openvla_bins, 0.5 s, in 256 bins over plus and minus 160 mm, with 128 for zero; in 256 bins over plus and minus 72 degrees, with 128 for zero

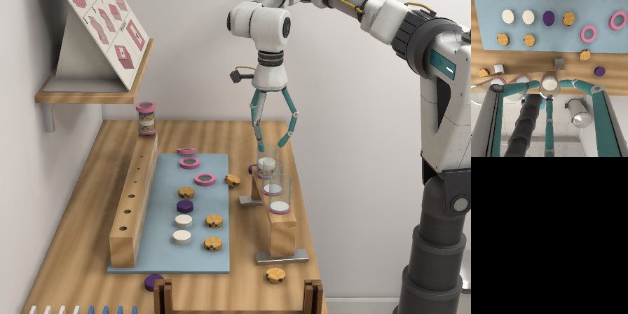R 78 -36 1625, -1 90 44, 46 -38 80, 49, tips 0 -31 199, 27 15 200, -27 15 200. Base. Camera 868, 1 -90 -43

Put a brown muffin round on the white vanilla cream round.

110 104 152 131 110 126 82 128 126 128 130 130 128 126 130 128 128 128 128
